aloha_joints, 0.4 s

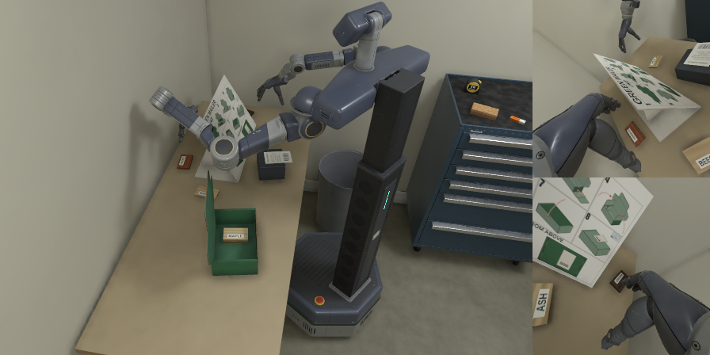R joints 42 79 -97 89 63 -49 28, 569 -124 124, -1 0 -100, 89 45 -1, 96, tips 15 -12 123, 21 105 125, 4 106 125, -12 107 122, -28 104 102. L joints 64 81 -67 60 106 -92 -67, 519 400 239, 0 -1 -100, -44 90 0, 96, tips 15 12 123, 21 -105 124, 4 -106 125, -13 -107 122, -28 -104 102. Torso joints 597. Base. Camera -635 1169 1241, 51 -54 -68, -71 -70 2
[1.122, 1.420, -1.176, 1.044, 1.850, -1.600, -1.175, 1.00, 0.015, 0.012, 0.123, 0.021, -0.105, 0.124, 0.004, -0.106, 0.125, -0.013, -0.107, 0.122, -0.028, -0.104, 0.102, 0.735, 1.386, -1.688, 1.546, 1.100, -0.863, 0.489, 1.00, 0.015, -0.012, 0.123, 0.021, 0.105, 0.125, 0.004, 0.106, 0.125, -0.012, 0.107, 0.122, -0.028, 0.104, 0.102, 0.597, 0.000, 0.000, 0.000]

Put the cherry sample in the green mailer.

[1.055, 1.306, -1.244, 0.874, 1.804, -1.592, -1.484, 1.00, 0.016, 0.012, 0.123, 0.021, -0.105, 0.124, 0.004, -0.106, 0.125, -0.013, -0.107, 0.122, -0.029, -0.105, 0.102, 0.448, 1.361, -1.633, 1.118, 1.161, -0.813, 0.408, 1.00, 0.015, -0.012, 0.123, 0.021, 0.106, 0.124, 0.004, 0.107, 0.125, -0.012, 0.107, 0.122, -0.028, 0.104, 0.103, 0.597, 0.000, 0.000, 0.000]
